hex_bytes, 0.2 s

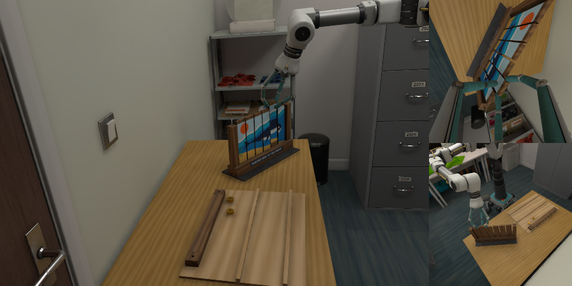R 184 388 1254, -27 91 30, -62 -40 68, 29, tips 0 -14 196, 23 7 198, -24 7 198. Base. Camera 595, -3 38 92, 100 8 0

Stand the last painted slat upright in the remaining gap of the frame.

803808855800800800EAD800800800800800800800800800800800800
